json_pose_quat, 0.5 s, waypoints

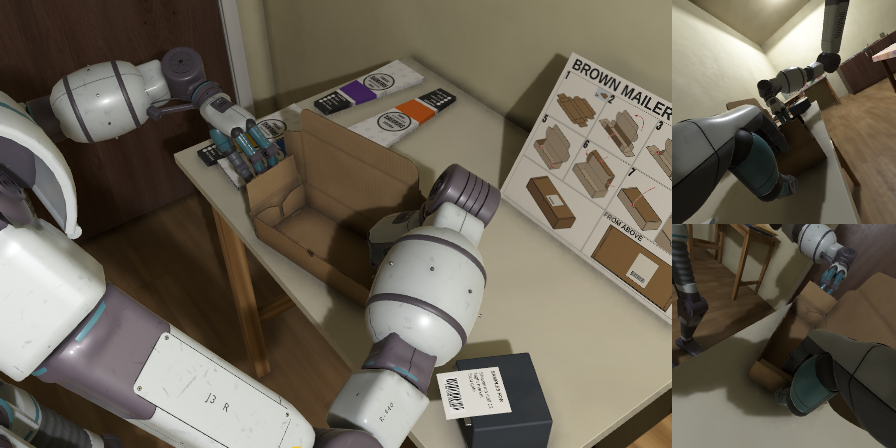R 592 -146 834, 1 -4 -100, -15 99 -4, 4, tips 22 46 152, 30 70 153, 6 71 152. L 542 212 883, 7 -50 -86, -13 85 -50, 44, tips 22 -26 153, 30 -90 155, 6 -90 154. Base. Camera 26 -799 1762, 42 61 -67, 79 -61 -7
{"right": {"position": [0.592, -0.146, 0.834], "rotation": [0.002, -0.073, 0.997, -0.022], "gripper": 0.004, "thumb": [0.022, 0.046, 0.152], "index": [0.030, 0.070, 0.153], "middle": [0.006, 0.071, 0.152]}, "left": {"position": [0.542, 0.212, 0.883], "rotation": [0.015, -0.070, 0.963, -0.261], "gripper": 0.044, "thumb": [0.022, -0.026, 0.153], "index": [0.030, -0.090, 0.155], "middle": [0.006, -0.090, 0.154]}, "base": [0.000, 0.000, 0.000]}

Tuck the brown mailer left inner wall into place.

{"right": {"position": [0.592, -0.146, 0.831], "rotation": [0.001, -0.075, 0.997, -0.022], "gripper": 0.000, "thumb": [0.024, 0.065, 0.145], "index": [0.029, 0.057, 0.148], "middle": [0.006, 0.069, 0.151]}, "left": {"position": [0.550, 0.158, 0.889], "rotation": [0.016, -0.070, 0.971, -0.230], "middle": [0.007, -0.091, 0.155]}}
